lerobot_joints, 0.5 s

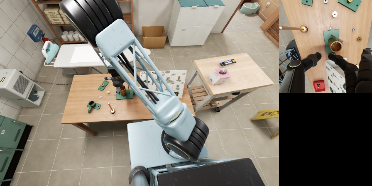R joints -45 45 -19 119 34 20 15, 557 273 1024, 4 -1 -100, 96 -26 5, 20, tips 0 -25 174, 30 119 162, 0 19 176, -30 122 159. Torso joints 747. Base. Camera 6 193 1881, 49 -7 -87, -15 -99 0
{"j1.pos": -45.3, "j2.pos": 44.5, "j3.pos": -18.7, "j4.pos": 118.7, "j5.pos": 34.4, "j6.pos": 19.7, "j7.pos": 14.6, "grip.pos": 13, "thumb_x.pos": 0.0, "thumb_y.pos": -25.1, "thumb_z.pos": 174.4, "index_x.pos": 30.3, "index_y.pos": 118.9, "index_z.pos": 162.0, "middle_x.pos": 0.0, "middle_y.pos": 18.7, "middle_z.pos": 176.1, "ring_x.pos": -30.3, "ring_y.pos": 122.4, "ring_z.pos": 159.1, "t1.pos": 747.2, "forward.pos": 0.0, "left.pos": 0.0, "turn_left.pos": 0.0}

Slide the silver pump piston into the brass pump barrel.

{"j1.pos": -61.5, "j2.pos": 43.4, "j3.pos": -23.9, "j4.pos": 121.9, "j5.pos": 38.4, "j6.pos": 20.9, "j7.pos": 42.9, "grip.pos": 16, "thumb_x.pos": 0.0, "thumb_y.pos": -25.6, "thumb_z.pos": 175.7, "index_x.pos": 30.3, "index_y.pos": 124.3, "index_z.pos": 157.6, "middle_x.pos": 0.0, "middle_y.pos": 22.8, "middle_z.pos": 177.7, "ring_x.pos": -30.3, "ring_y.pos": 125.0, "ring_z.pos": 156.6, "t1.pos": 747.6, "forward.pos": 0.1, "left.pos": 0.0, "turn_left.pos": 0.0}
